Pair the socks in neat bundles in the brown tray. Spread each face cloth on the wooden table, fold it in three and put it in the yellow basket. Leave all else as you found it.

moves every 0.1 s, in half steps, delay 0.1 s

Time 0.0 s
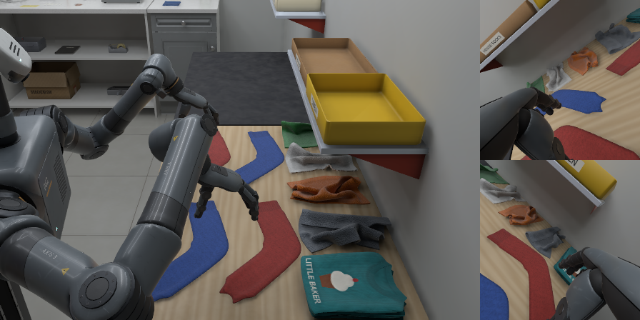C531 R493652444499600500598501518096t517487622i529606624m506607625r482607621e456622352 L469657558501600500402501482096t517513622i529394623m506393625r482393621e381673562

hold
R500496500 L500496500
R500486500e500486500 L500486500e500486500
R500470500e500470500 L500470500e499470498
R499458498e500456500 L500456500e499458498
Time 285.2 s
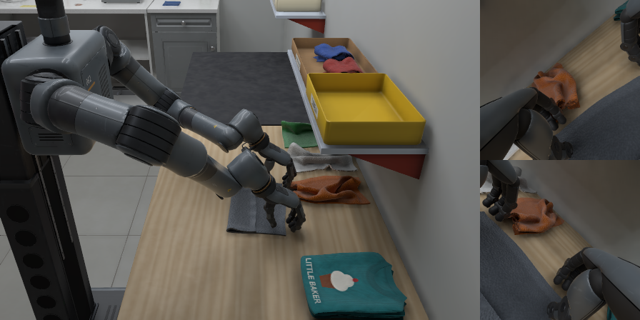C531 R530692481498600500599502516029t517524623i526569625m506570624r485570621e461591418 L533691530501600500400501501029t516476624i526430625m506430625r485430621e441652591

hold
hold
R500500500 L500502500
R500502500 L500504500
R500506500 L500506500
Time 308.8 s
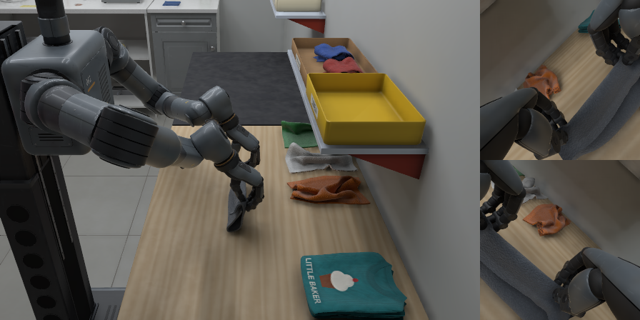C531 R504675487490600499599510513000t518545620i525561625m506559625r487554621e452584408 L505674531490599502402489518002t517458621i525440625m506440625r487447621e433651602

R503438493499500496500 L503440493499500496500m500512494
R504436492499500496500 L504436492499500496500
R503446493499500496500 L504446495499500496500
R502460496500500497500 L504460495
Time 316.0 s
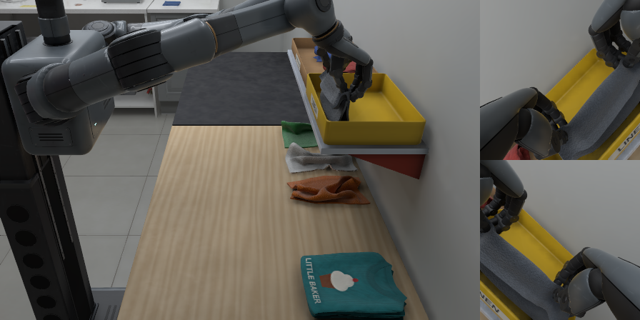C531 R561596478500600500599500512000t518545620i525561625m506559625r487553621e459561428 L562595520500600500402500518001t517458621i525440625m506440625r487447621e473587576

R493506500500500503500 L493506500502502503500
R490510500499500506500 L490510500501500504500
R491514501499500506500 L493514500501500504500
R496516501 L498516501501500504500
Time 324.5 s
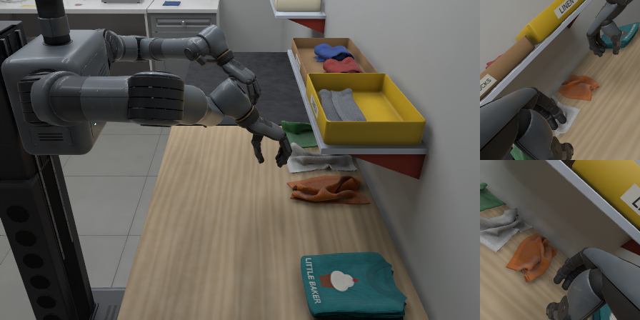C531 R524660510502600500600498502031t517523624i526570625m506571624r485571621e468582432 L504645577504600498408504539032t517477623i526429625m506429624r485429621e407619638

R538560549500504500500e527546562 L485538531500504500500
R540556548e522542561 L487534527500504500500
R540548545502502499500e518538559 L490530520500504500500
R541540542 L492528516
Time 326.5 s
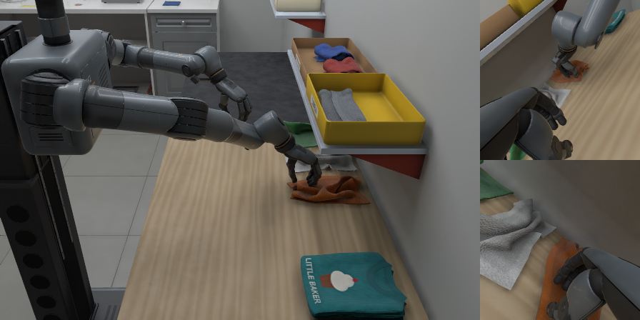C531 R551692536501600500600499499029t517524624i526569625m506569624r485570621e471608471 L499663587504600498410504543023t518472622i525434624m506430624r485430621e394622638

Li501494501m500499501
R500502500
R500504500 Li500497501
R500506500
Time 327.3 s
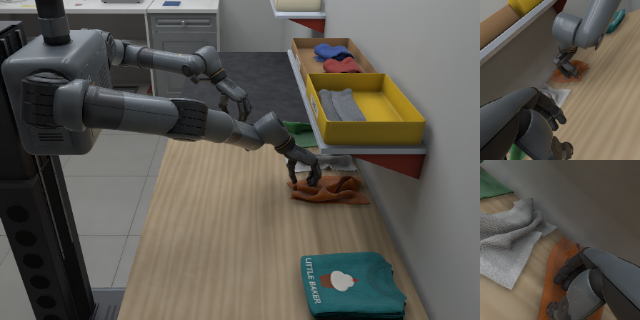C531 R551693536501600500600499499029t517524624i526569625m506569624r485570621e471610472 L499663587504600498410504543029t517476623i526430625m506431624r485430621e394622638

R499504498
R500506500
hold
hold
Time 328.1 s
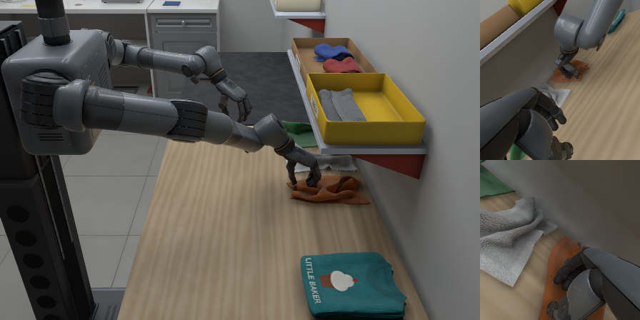C531 R550694535501600500600499502028t517525624i526569625m506570624r485570621e471609470 L499663587504600498410504543029t517476623i526430625m506431624r485430621e394622638

R471504474500478500500
R468504469501474502500
R468504469501474502500t499498500
R466504470500476500500
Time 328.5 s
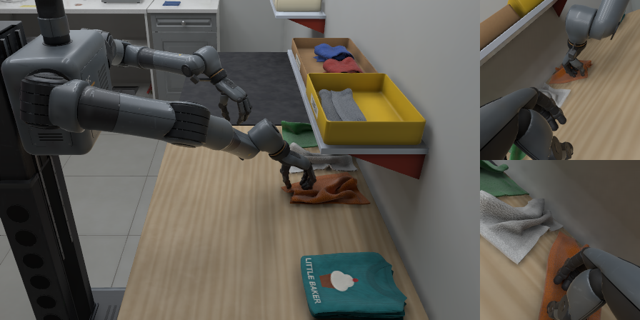C531 R544694530502600500598498519028t517525624i526569625m506570624r485570621e473606457 L499663587504600498410504543029t517476623i526430625m506431624r485430621e394622638

R466504470498476501500t499497500
R466506470500474503500
R465506469501474502500
R466504467500474500500t500498500
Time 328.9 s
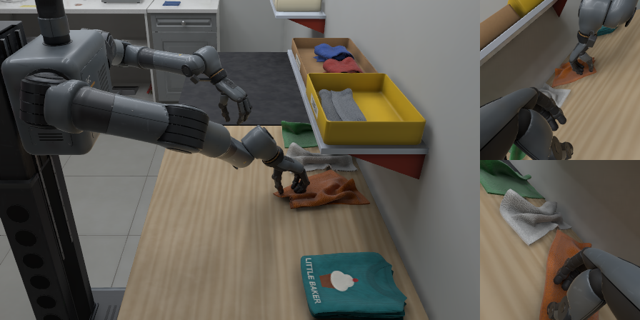C531 R537694524501600501593498536029t517524623i526569625m506570624r485570621e472603446 L498663587504600498410504543029t517476623i526430625m506431624r485430621e394622638

R466504467498474501500
R466506467500474503500
R466506467501474502500
R465506466500474500500
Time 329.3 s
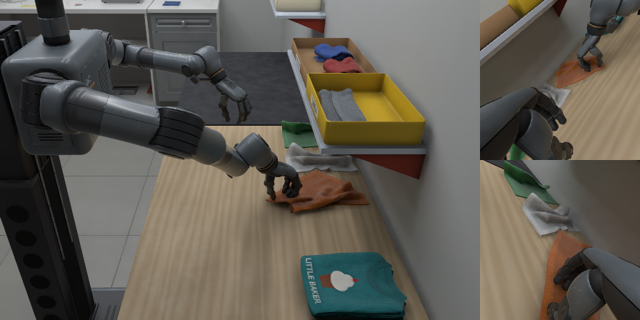C531 R531694518501600501584498553029t517524623i526570625m506570624r485570621e470600436 L499663587504600498410504543029t517476623i526430625m506431624r485430621e394622638

R463504465498474501500t500498501
R463506463500474503500i500500499
R464506464501474502500
R467506465500474500500
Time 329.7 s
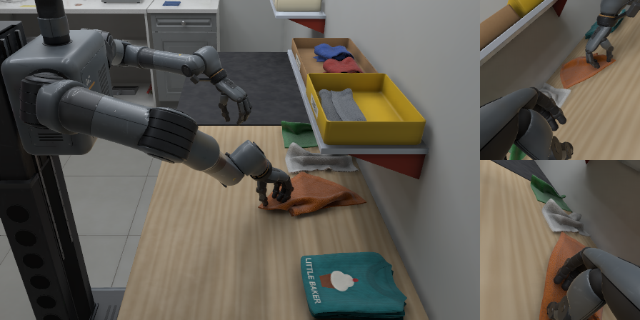C531 R524694511501600501575499567029t517524623i526570624m506570624r485570621e468598430 L498663587504600498410504543029t517476623i526430625m506431624r485430621e394622638

R469506464498474501500
R470506462500474503500m500500501
R473506463501474502500i500500501
R476506460500474500500t500496501
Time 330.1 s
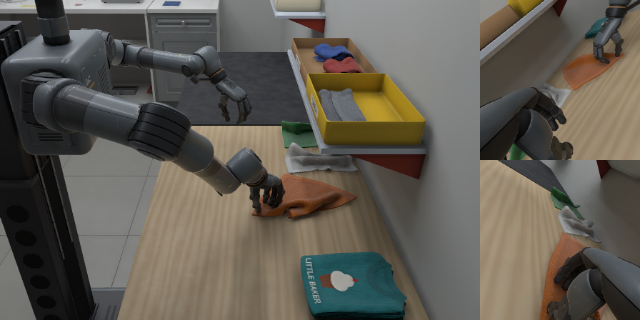C531 R518694504501600501561499580029t517525624i526570624m506570625r485570621e465593425 L498663587504600498410504543029t517476623i526430625m506431624r485430621e394622638

R476506460500474500500
R479506458498476501500i500499500
R479506458500476503500m500499499
R481506457500476503500i500498500
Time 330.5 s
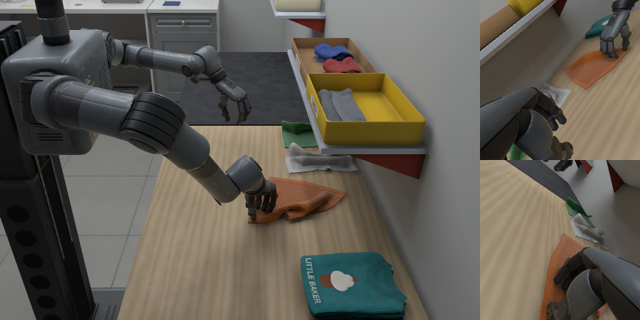C531 R513694496501600501543499590030t517524624i526570625m506570625r485570621e463586422 L498663587504600498410504543029t517476623i526430625m506431624r485430621e394622638

R484504457500476500500t499497500
R487504462500480500500
R492506471500484500500
R496506481498490501500m500501500
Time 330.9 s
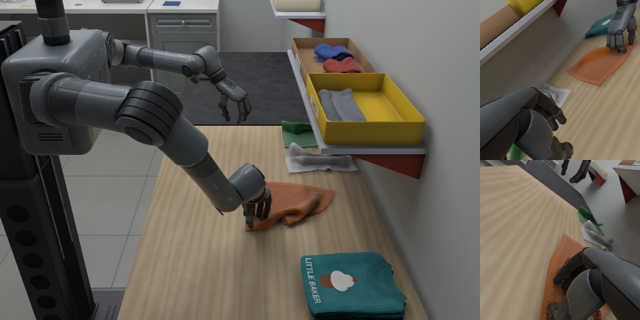C531 R510694489501600502529498596029t516524624i526569625m506569624r485570621e462582421 L498663587504600498410504543029t517476623i526430625m506431624r485430621e394622638

Rt500497500
Ri500500499
hold
Rt500498500
R498500497500502500500 L502502496
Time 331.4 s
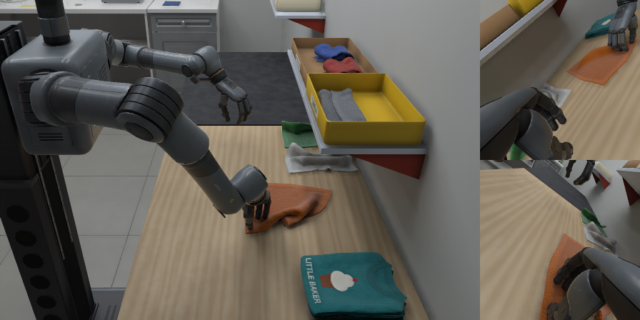C531 R510694488500600501527499596030t516523623i526569624m506570624r485570621e462581422 L498663587504600498410504543029t517476623i526430625m506431624r485430621e394622638

R498494497500504500500t501501500r500497500 L503506490
R498486497502510499500t501508499i500497500m500498500r500495500 L504510482501498502500
R498478497502514499500t501515497i500494499m500496499 L506514474
R498478497501518502500t500499500i500501500m500501500r500501500 L508516470500496500500
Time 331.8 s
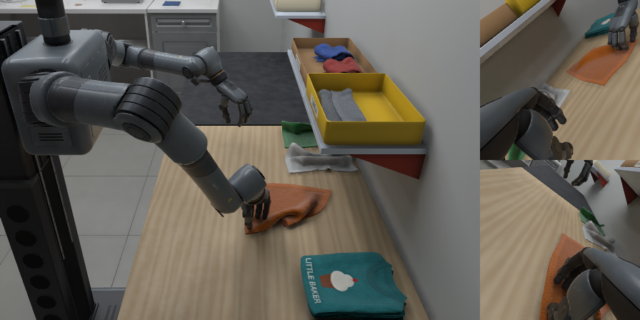C531 R510692487501600501532498595025t517527623i525568624m506569624r486566621e460580419 L499664585503600499410503542029t517476623i526430625m506431624r485430621e397624637

R499482496501520502500i500503501m500502501r500504500 L508516467
R498488497502522499500m500502501 L510518463500496500500
R495494496502524499500 L512518459500496500500
R496496495500528500500 L513520453500494500500
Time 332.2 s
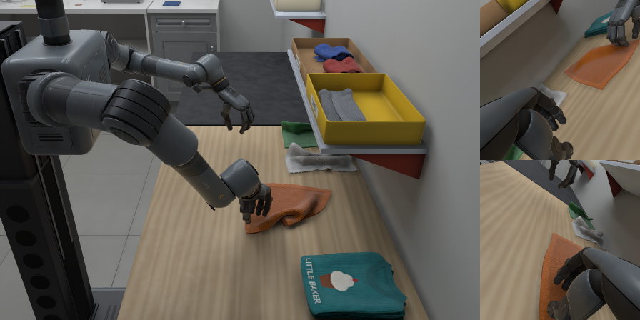C531 R509689486501600502546498589029t517524623i526570625m506570625r485569621e456581413 L501668577503600499408503540029t517476623i526430625m506431624r485430621e402630634

R496496495500530500500 L515520449500494500500
R496496495502532499500 L516522447499494498500
R496496495502532499500 L517522445499494498500
R496498495502534499500 L517522445500494500500
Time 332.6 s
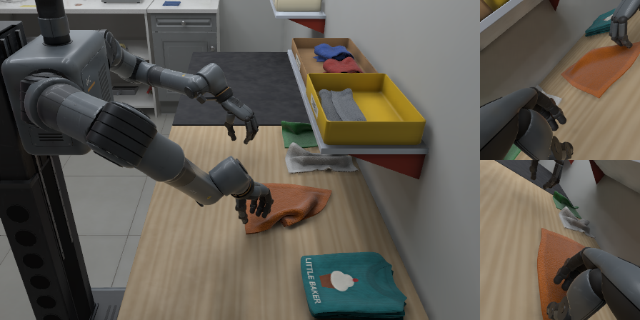C531 R508688486501600502563498578030t517524623i526570625m506569625r485570621e451587407 L504672568503600499407503536029t517476623i526430625m506431624r485430621e408636630

R496498495502536499500t500501500i500498500m500498500r500499500 L516520444500494497500t500499500i500501500m500501500r500501500
R498498494500536500500t500503500m500499500r500498500 L516522447500494497500t500496500i500502500r500502500
R498498497499534498500t500500501r500499500 L516522447500494500500t500499500i500501500m500500501r500501500
R499500498500532497500t500503499i500497499m500498499r500499500 L515520449500494500500t501495500i500503500m500501500r500501500
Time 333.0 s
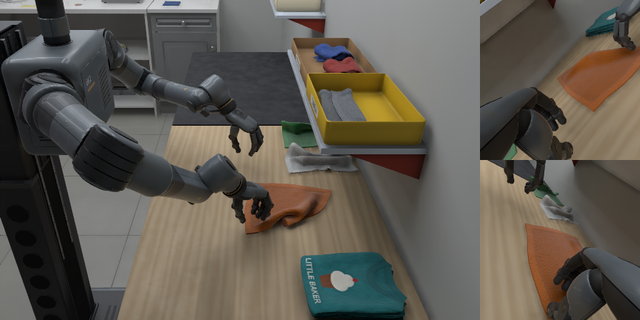C531 R508687484502600502583497556027t517525623i525568625m506568625r486568621e446595402 L508678555504600499405504531027t517474623i525432625m506432624r485431621e417645620

R499500498502532499500t500501500i500499500m500499500 L515518452499494498500t500500501i500501500
R499500498502532499500t500501500 L513518453500494500500t500501500
R500502500500534500500i500501500e506514505 L514518451500494500500t500502500i500499500
R502506499500534500500 L514520451
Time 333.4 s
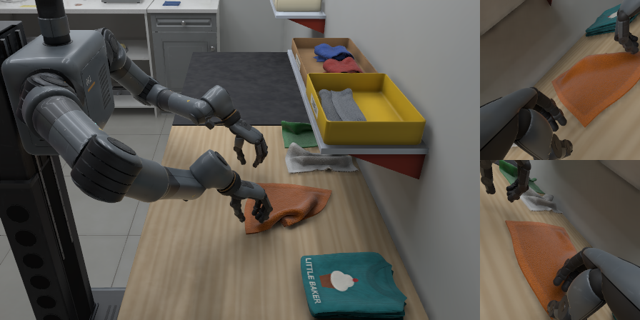C531 R508687484504600502593496537024t517526623i525567625m506567625r486568621e446599402 L511681545504600499404504527025t517473624i525433625m506432624r486432621e421649614

R502506499499532498500 L513520453500496500500
R500506500499528498500 L513518461500494500500
R499508498500524500500 L510518466
R502508499500518500500 L507518475499498498500
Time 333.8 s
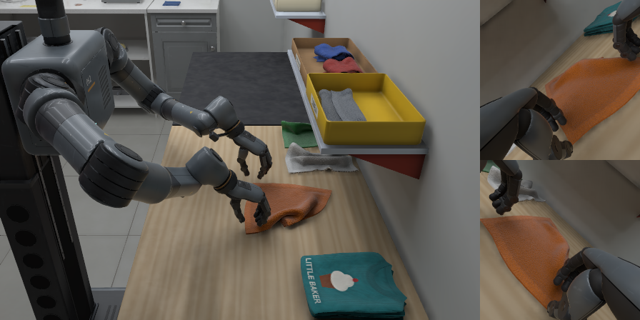C531 R508689483504600501599496514025t517526624i525567624m506567625r486568621e448603404 L514685536503600499403503524026t517474624i525432625m506432624r486432621e426653606

R502510499499510498500 L503518488
R500512500499504498500e507502507 L501516494
R500514500500502500500e505506506 L500516497
R501512502e504508505 L500514497
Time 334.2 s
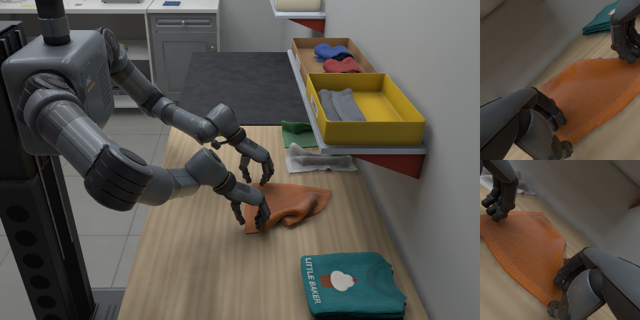C531 R508691483505600500600495505025t517526624i525567624m506567625r486568621e449605406 L515690532504600499403504523026t517474624i525432625m506432624r486432621e427655602

R500512500 L500510497
R500506500 L500506500
hold
R500500500500502500500 L500500500
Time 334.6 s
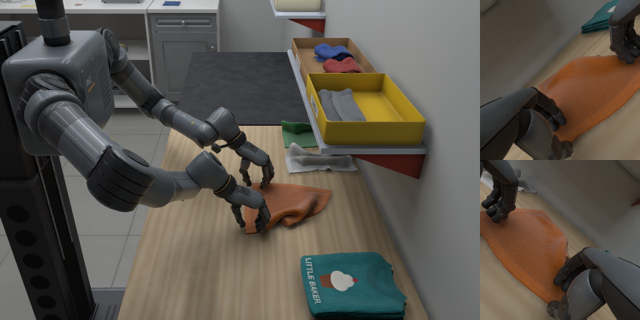C531 R508693483505600500600495504025t517526624i525567624m506567625r486568621e449606406 L516691532504600499403504523026t517474624i525432625m506432624r486432621e427655602

R500500500
hold
hold
R500502500 L500502500
R500504500 L500504500
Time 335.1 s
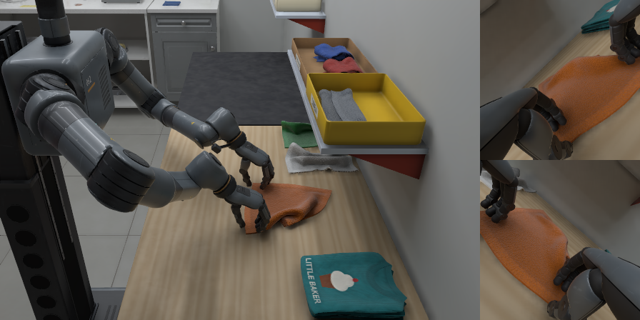C531 R508693483505600500600495504025t517526624i525567624m506567625r486568621e449607406 L516692532504600499403504523026t517474624i525432625m506432624r486432621e427655602

R500506500 L500506500
R500506500 L500508500
R500506500 L500508500
R500508500 L500506500
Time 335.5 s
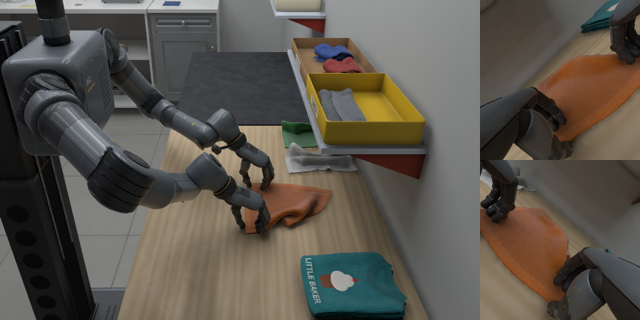C531 R508694483505600500600495504025t517526624i525567624m506567625r486568621e450607407 L516693531504600499403504523026t517474624i525432625m506432624r486432621e426656602

Rm500501500 L498506501
L500508500
hold
R500508500t500501500m500499500r500499500 Lt500499500i500501500r500501500
Rt500502500r500495500 Lt500493499i500504499m500501500r501506500
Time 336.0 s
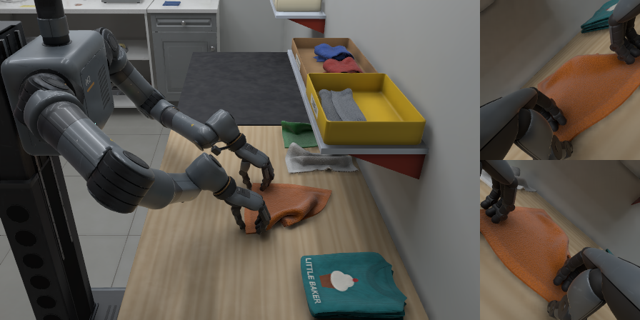C531 R508694483505600501600495504025t516526623i525567624m506567624r486568621e450607407 L516693531505600499403505523026t517474623i525432625m506432624r486432621e426656602

R504506499t501514497i499493499m500496499 L503508500t502480494i499511497m500505498
Rt503527491i499486496m500493498r500496500 L507508500t503469488i499518494m500509497
R507506500t505536484i498480493m500489496r500497500 L507506500t504469485i498518493m500510496r500502500
R504506499i499484494m500490497r500497500 L504504499t503479490i499514495m500508498r500502500
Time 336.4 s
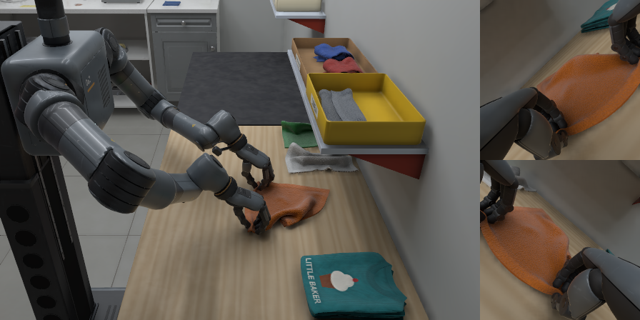C531 R509695483505600501600495504000t518543619i525559622m506561622r486563621e450608407 L517694531504600499403505523000t518456618i525441622m506440621r486438621e427656601

R504504499t503522489i499485494r500497500 L503504500r500502500
R504504499t504521489m500494498r500497500 L506506501t503479490i499515495m500505500r500503500
R507506500t504522489i499483494m500493498r500497500 L507506500t503478489i499517494m500506499r500503500
R509506499m500492498r500497500 L507508500i499518493m500507498r500503500
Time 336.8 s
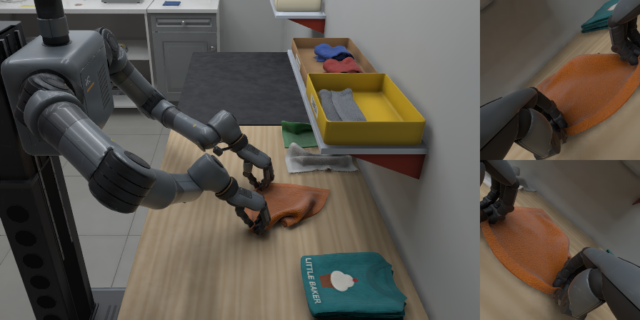C531 R510695484505600501600495504000t517545619i525560623m506559622r486559621e450608407 L517693531505600499403505523000t518455619i525441623m506442622r486441621e428656601

R509506499t504522488i499482493 L507508500t503476488i498519493m500507498r500503500
Rt505524487i498482492m500492497r500497500 L507508500r500503500
R506508498m500492497 L507508500t504475487i498519492m500507497
R506508498 Lt504474486i498520491m500508497r500503500
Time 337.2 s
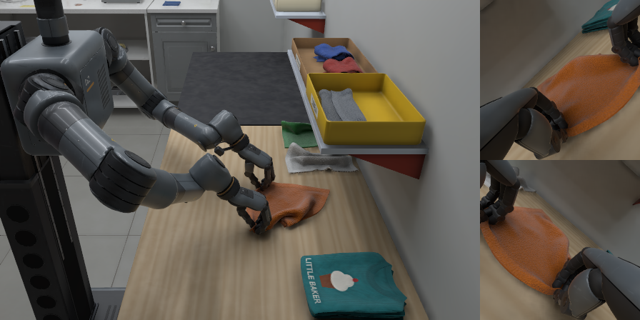C531 R511695484505600501600495504000t516545619i525559623m506558623r487556621e450608408 L518693531505600499403505523000t518456620i525442624m506443623r487445621e428655600

Ri498481492
Li498521491
Rm500492497 Lm500509496
Rt505525487m500491497
Rr500499500 Lt504473485
Lr500501500
R503508498t505526486i498481492m500491496
Rr500499500
R504504499i498480492 L504504502
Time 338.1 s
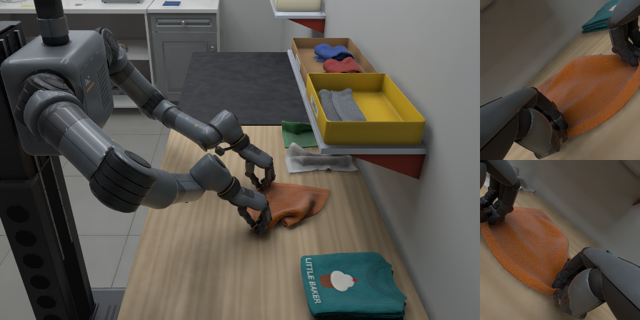C531 R511695484505600501600495504000t516545620i525558624m506557623r487554621e451608408 L518693531505600499403505523000t518456620i524442624m506444623r487448621e428655600

R504496499 L504498502501498502500
R506486498499498498500m500490496 L506488501502498499500
R509472499t505527485i498480491r500499500 L504474499500498497500
R507462500500498497500 L502462499499498496500
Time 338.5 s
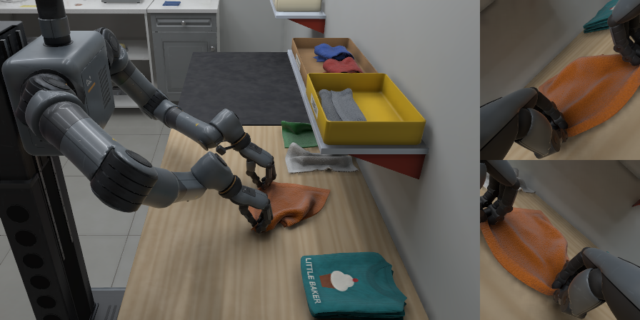C531 R513692483506600500600494505000t516544620i524558624m506557624r487553621e450606407 L519691531505600499403505522000t518456620i525442624m506444623r487448621e429655600

R507458500500498497500 L500458500i498522490
R507456500499498496500 L503458500500498497500
R513452501499498496500e499472496 L504456502500496497500m500509496
R516450501500496497500t506528485e498464494 L506450501499496496500
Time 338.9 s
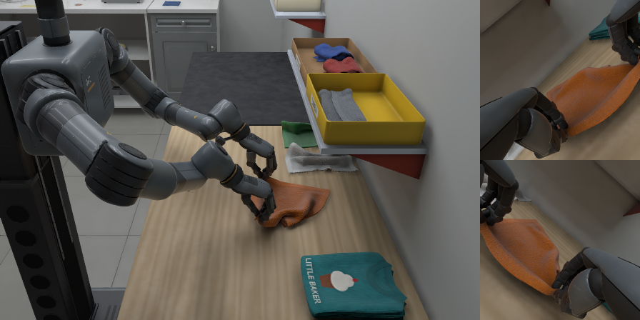C531 R514683483509600500599491506000t516544620i524558624m506557624r487553621e449603406 L520683531508600499402508520000t518456620i524442624m506444623r487448621e430654600

R517444500500494497500 L506442501499496496500
R518438501499494496500i498479491 L504438502499496496500t504472485
R520436503499494496500m500489495r500499500 L504436502500494497500
R518436501500494497500 L504438502500496497500
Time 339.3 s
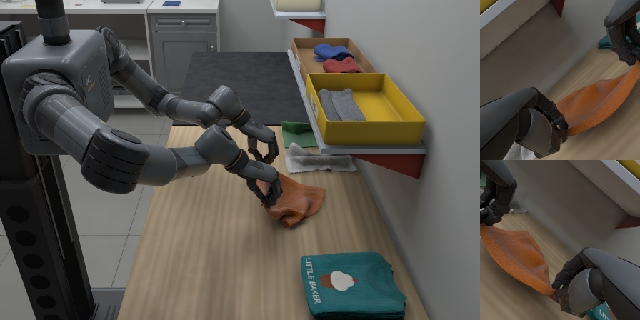C531 R518671484511599501599489510000t516545621i524558625m506557624r487553621e449596405 L521670531511599499402511517000t518456621i524442624m506444623r487448621e433653600

R516442501500494497500t506528484i498478490 L506440501499498496500m500510495r500501500
R511446502r500499500e494472495 L504446502499498496500
R506448501499500496500e493470497 L503448500i498523490e523484501
R503452500m500489495e494474499 L503452500500500497500
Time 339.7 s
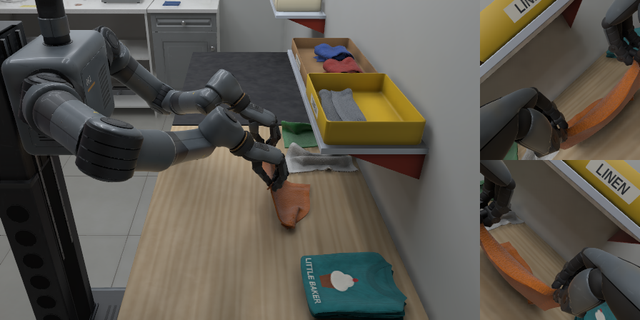C531 R521657484514599501598486513000t516545621i524558625m506557624r487551621e447588403 L522656532514599498402514515000t517455621i524442625m506444624r487449621e438650599

R503456500500500497500e493478497 L504454502t504472484
R503458500500500497500t506529484 L504458502499500498500
R503458500500500497500 L504458499499500498500
R501466502 L502468499500500497500
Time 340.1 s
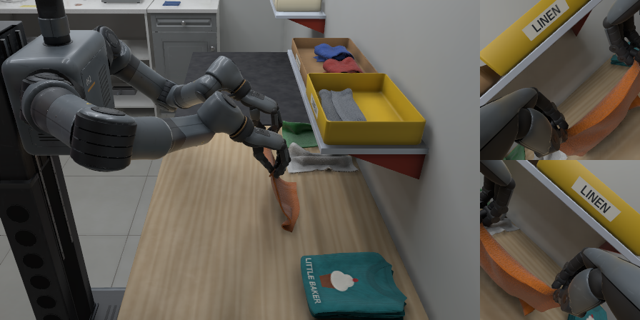C531 R522649484516599502598484513000t516545621i524558625m506557624r487551621e446585403 L523648532515599498402515515000t517456621i524442625m506444624r487449621e441647599

R500476500502500499500m500488495 L502476499
R500486500 L501486502
hold
hold
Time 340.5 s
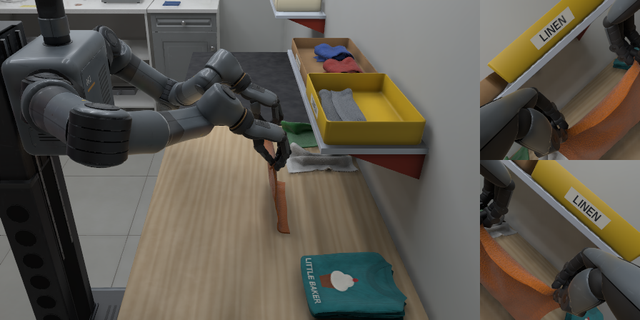C531 R522644484516599502598483512000t516545621i524558625m506557625r487551621e445582402 L523643532516599498402516515000t517456621i524442625m506444624r487449621e444646598

hold
hold
hold
hold
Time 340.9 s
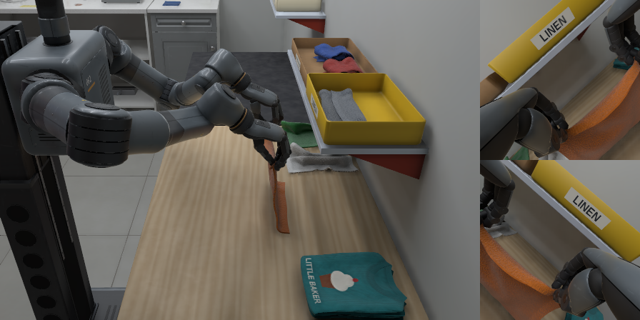C531 R522645484516599502598484512000t516545621i524558625m506557625r487551621e445582402 L523643532516599498402516515000t517456621i524442625m506444624r487449621e444646599

hold
hold
hold
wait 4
R493504500 L492502499
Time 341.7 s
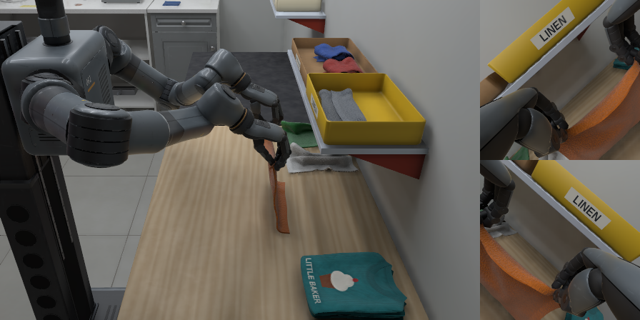C531 R522645484516599502598484512000t516545621i524558625m506557625r487551621e445582402 L523643532516599498402516515000t517456621i524442625m506444624r487449621e444646599

R483508500 L483508500498500501500
R470514500498500501500 L471514501
R463520500 L461520501500502503500
R458526501500500503500 L458524501
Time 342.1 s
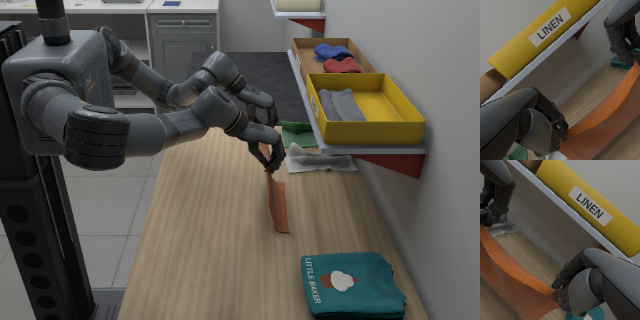C531 R517648484516599502598484513000t516545621i524558625m506557625r487551621e443584401 L517646532515599498402515515000t517456621i524442625m506444624r487449621e440648600

R458530501501500504500 L457530502500500503500
R457536502499500506500e495510496 L456536500501500504500
R454542501e496512498 L454540499501500504500
R454546501500500503500e496516498 L453546500501500504500
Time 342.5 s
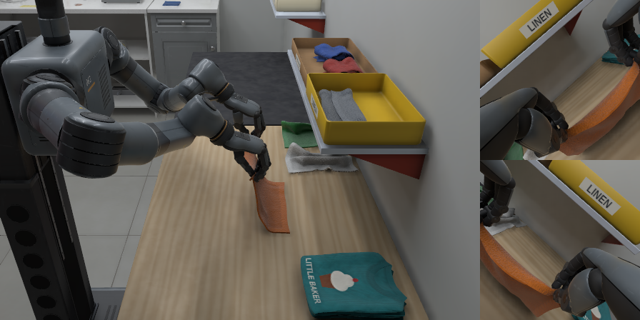C531 R509654484513599501598487512000t516545621i524558625m506557625r487551621e442586400 L509653532513599498402514515000t517456621i524442625m506444624r487449621e434651602

R453552500501500504500 L452550502501500504500
R453554500499500506500 L452554502501500504500
R454554501499500506500 L453554500501500504500e453506517
R457554502 L454554499500500507500
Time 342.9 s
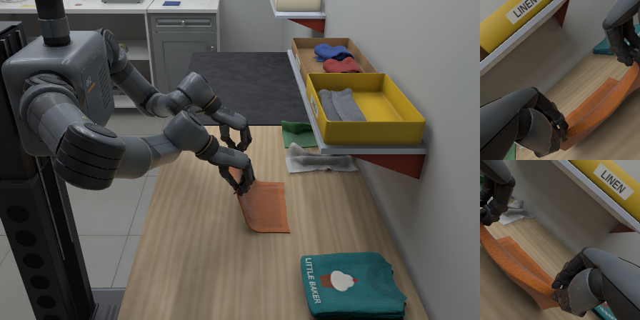C531 R498665484510599501599490512000t516545621i524558625m506557625r487551621e441590399 L499664532511599498402511515000t517456621i524442625m506444624r487449621e424655605

R458552501501500504500 L458552501
R458554501499500506500 L458552501501500504500
R458552501499500506500 L458552501501500504500r500501500
R463550500499500506500 L461550501502500506500
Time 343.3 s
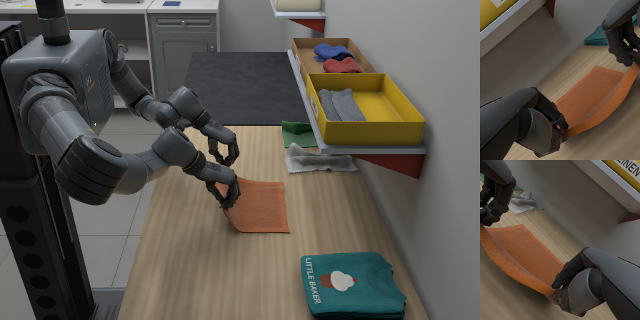C531 R488678485506600501599494512000t516545621i524558625m506557625r487551621e441598398 L489676532507600498401507515000t517456621i524442625m506444624r487449621e413657608

R466548500499500506500 L464548501502500506500
R471542501 L470542500501500504500
R476536500500500503500e504518505 L476536500501500504500
R480532500499500506500 L478532501499500506500m500511496
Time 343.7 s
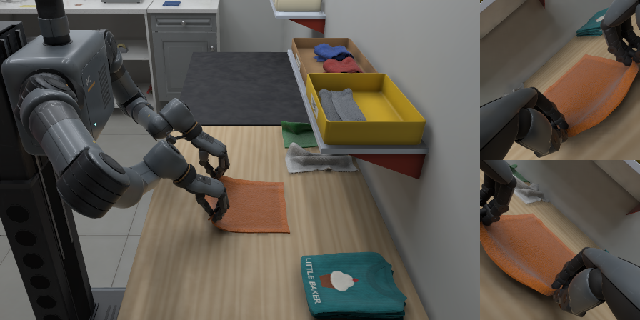C531 R481687485503600500599497512000t516545621i524558625m506557625r487551621e441604399 L482686532503600499401503515000t517456621i524442625m506444624r487450621e406657609

R483526500499500506500 L483528500501500504500
R486520501 L487520499
R492514499500500503500 L492512499500500503500t505470484i498523490
R497506500 Lt505470483i498523489
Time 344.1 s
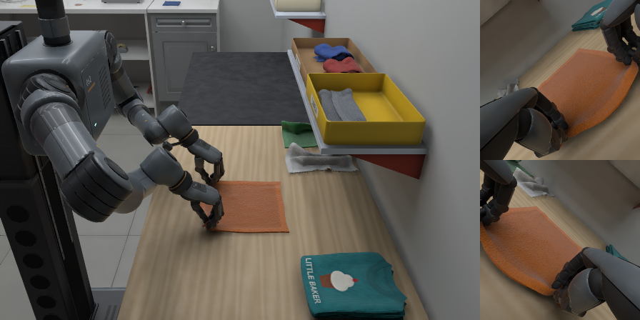C531 R478692485501600500599500512000t516545621i524558625m506557625r487551621e441606399 L479690532500600500401500515000t517456621i524443625m506445624r487450621e404658610

hold
Lt505469483i498524489m500511494r500501500
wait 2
R497500500 L497500500m500512494r500501500
R496500501 L496500501
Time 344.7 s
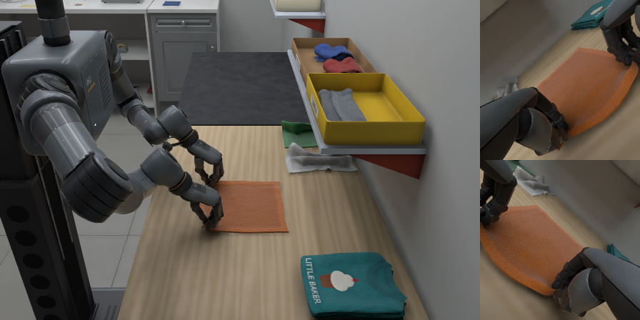C531 R478692485500600500599500513000t516545621i524558625m506557625r487551621e441606400 L479690532500600499401500515000t517456622i524443625m506445625r487451621e404658610

R494500499t504521490i499483493m500491496r500502500 L494500502t503478489i499518492m500508496r500498500
R493500500t502504498i499493497m500497498r500505500 L494500502t501494497i499508496m500503498r500495500
R493500500t501490502i500502500m500504500r499508500 L493500500t500510502i500497499m500495500r499489500e500494507
R493500500t501490503i500501500m500502500 L493500500t499508502i500500499m500498500r499493500e502494506
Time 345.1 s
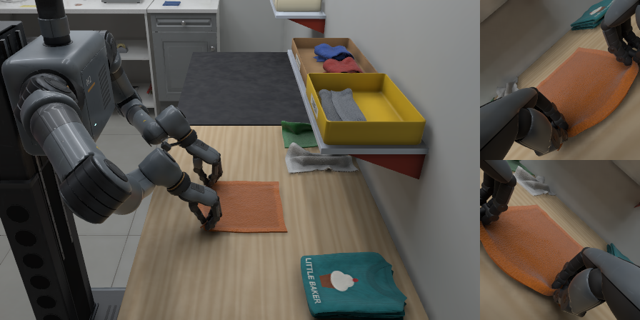C531 R477692485500600500599500512000t516543621i525558625m506558625r487556621e441607399 L477690532500600499401500515000t517457622i524442625m506444624r487446621e403657610

R494498502t501485503i501506500m500507500r499508500 L494500502t499515502i501495500m500493500r499491500e498496504
R494498502t500493501i500503500m500503500r500503500 L494500502t500507501i500497500m500497500r500497500e496500501
R496498501t500493500i501506500m500506500r499506500 L496498501502502499500t500508500i501493500m500493500r499493500
R494500499t500499500i500501500m500501500r500502500 L496498501t500501500i500498500m500498500r500498500
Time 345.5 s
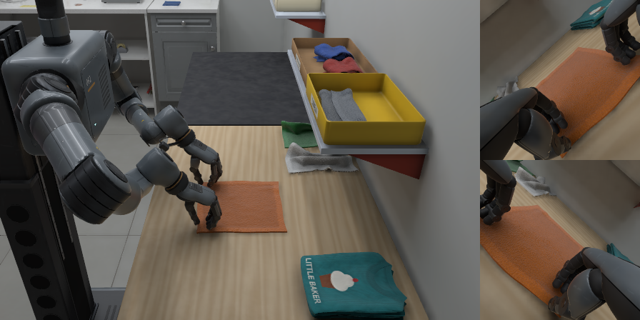C531 R476691485500600500599500512016t517530624i525563625m506563625r486562621e440607399 L476690532500600500401500516015t517469624i525438624m506438624r486438621e402657611

R494500499t500495500i501505500m500505500r499506500 L494498499t500505500i501494500m500494500r499494500
hold
R497498500502500499500 L497498500
R496496501 L496496501r500498500
